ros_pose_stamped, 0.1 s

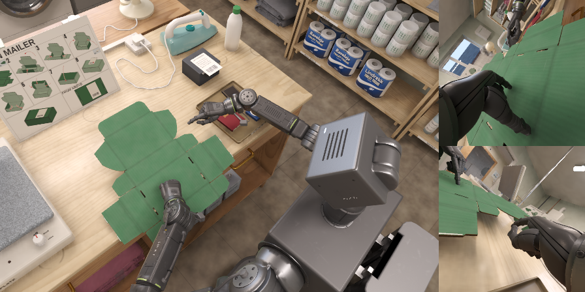R 605 -212 891, 32 44 -84, 51 67 54, 0, tips 28 66 79, 24 92 102, 5 34 54, -8 32 50, -18 32 46. L 481 64 879, 38 -3 -92, -68 67 -31, 56, tips 12 10 103, 13 -80 106, 5 -37 62, -9 -33 56, -18 -32 51. Base. Camera 80 405 1945, 32 -46 -83, -74 -66 9
right_pose: {position: {x: 0.6046, y: -0.2117, z: 0.8906}, orientation: {x: 0.305, y: 0.909, z: 0.269, w: 0.086}}
right_gripper: {position: 0.0000}
right_thumb: {thumb_x: 0.0277, thumb_y: 0.0659, thumb_z: 0.0795}
right_index: {index_x: 0.0241, index_y: 0.0919, index_z: 0.1021}
right_middle: {middle_x: 0.0047, middle_y: 0.0338, middle_z: 0.0540}
right_ring: {ring_x: -0.0081, ring_y: 0.0319, ring_z: 0.0495}
right_little: {little_x: -0.0183, little_y: 0.0316, little_z: 0.0458}
left_pose: {position: {x: 0.4805, y: 0.0639, z: 0.8788}, orientation: {x: -0.395, y: 0.897, z: -0.095, w: 0.171}}
left_gripper: {position: 0.0556}
left_thumb: {thumb_x: 0.0120, thumb_y: 0.0101, thumb_z: 0.1031}
left_index: {index_x: 0.0127, index_y: -0.0796, index_z: 0.1062}
left_middle: {middle_x: 0.0054, middle_y: -0.0365, middle_z: 0.0624}
left_ring: {ring_x: -0.0085, ring_y: -0.0333, ring_z: 0.0560}
left_little: {little_x: -0.0179, little_y: -0.0324, little_z: 0.0507}
base: {forward: 0.0000, left: 0.0000, turn_left: 0.000}

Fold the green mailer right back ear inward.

right_pose: {position: {x: 0.6309, y: -0.1650, z: 0.8687}, orientation: {x: 0.296, y: 0.911, z: 0.272, w: 0.088}}
right_thumb: {thumb_x: 0.0276, thumb_y: 0.0659, thumb_z: 0.0794}
right_index: {index_x: 0.0237, index_y: 0.0919, index_z: 0.1024}
right_middle: {middle_x: 0.0047, middle_y: 0.0338, middle_z: 0.0539}
right_ring: {ring_x: -0.0081, ring_y: 0.0320, ring_z: 0.0494}
right_little: {little_x: -0.0177, little_y: 0.0317, little_z: 0.0462}
left_pose: {position: {x: 0.4825, y: 0.0643, z: 0.8753}, orientation: {x: -0.395, y: 0.895, z: -0.104, w: 0.180}}
left_gripper: {position: 0.0528}
left_thumb: {thumb_x: 0.0135, thumb_y: 0.0071, thumb_z: 0.1040}
left_index: {index_x: 0.0130, index_y: -0.0794, index_z: 0.1064}
left_middle: {middle_x: 0.0054, middle_y: -0.0370, middle_z: 0.0624}
left_ring: {ring_x: -0.0084, ring_y: -0.0332, ring_z: 0.0564}
left_little: {little_x: -0.0176, little_y: -0.0324, little_z: 0.0506}
base: {forward: 0.0001, left: -0.0001, turn_left: 0.000}
